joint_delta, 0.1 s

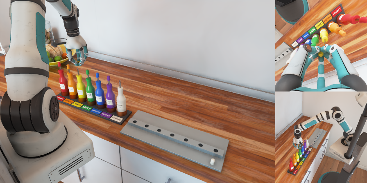R joints -50 31 92 0 57 31, 435 441 258, 0 -1 -100, 95 33 0, 9, tips 0 -13 145, 11 -4 144, 7 10 144, -7 10 145, -12 -4 144. Torso joints 861. Base. Camera -40 -514 774, 56 60 -57, 73 -69 -1

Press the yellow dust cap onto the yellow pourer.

R487524481503493511491t500514492i482508486m490483487r510482486l520507485 B500500500
